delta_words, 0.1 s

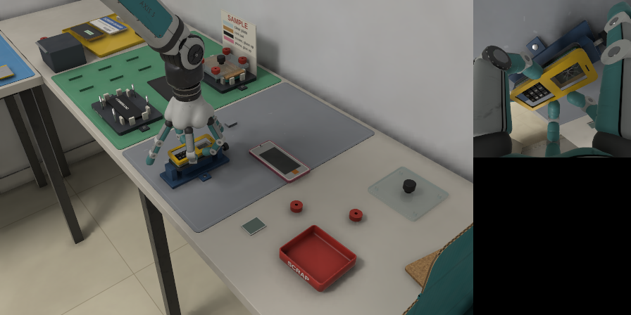R -121 649 844, 0 100 0, 61 0 -80, 46, tips 0 -32 134, 96 -31 142, 15 27 133, -16 26 133, -96 -31 142. Camera 706, -2 62 78, 100 3 0

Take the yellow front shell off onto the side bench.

R up 6 tipaway 0 close 15t500515492i500500500m498486492r503486493l500500500
